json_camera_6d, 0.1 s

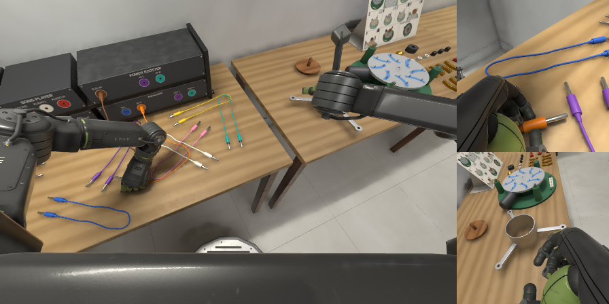R 244 -172 544, -23 -25 94, 97 -5 23, 14, tips 17 27 106, 17 68 108, 6 44 74, -10 40 66, -22 39 59. L -360 108 693, -51 40 76, 10 -85 52, 5, tips 18 -29 105, 19 -55 107, 6 -43 74, -10 -40 66, -22 -39 60. Base. Head 0 58. Camera 642, 0 -52 -85
{"right": {"position": [0.244, -0.172, 0.544], "rotation": [0.008, -0.967, -0.255, 0.972, -0.052, 0.227], "gripper": 0.014, "thumb": [0.017, 0.027, 0.106], "index": [0.017, 0.068, 0.108], "middle": [0.006, 0.044, 0.074], "ring": [-0.010, 0.040, 0.066], "little": [-0.022, 0.039, 0.059]}, "left": {"position": [-0.360, 0.108, 0.693], "rotation": [-0.851, -0.346, -0.395, 0.102, -0.847, 0.522], "gripper": 0.005, "thumb": [0.018, -0.029, 0.105], "index": [0.019, -0.055, 0.107], "middle": [0.006, -0.043, 0.074], "ring": [-0.010, -0.040, 0.066], "little": [-0.022, -0.039, 0.060]}, "base": [0.000, 0.000, 0.000], "head": [0.002, 1.017]}

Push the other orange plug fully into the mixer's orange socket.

{"right": {"position": [0.243, -0.172, 0.545], "rotation": [0.007, -0.967, -0.255, 0.972, -0.052, 0.227], "gripper": 0.014, "thumb": [0.017, 0.026, 0.106], "index": [0.017, 0.068, 0.108], "middle": [0.006, 0.044, 0.074], "ring": [-0.010, 0.040, 0.066], "little": [-0.022, 0.040, 0.058]}, "left": {"position": [-0.360, 0.109, 0.697], "rotation": [-0.852, -0.346, -0.393, 0.104, -0.847, 0.521], "gripper": 0.005, "thumb": [0.017, -0.030, 0.105], "index": [0.019, -0.054, 0.106], "middle": [0.006, -0.043, 0.075], "ring": [-0.010, -0.040, 0.065], "little": [-0.021, -0.039, 0.059]}, "base": [0.000, 0.000, -0.001], "head": [0.002, 1.017]}
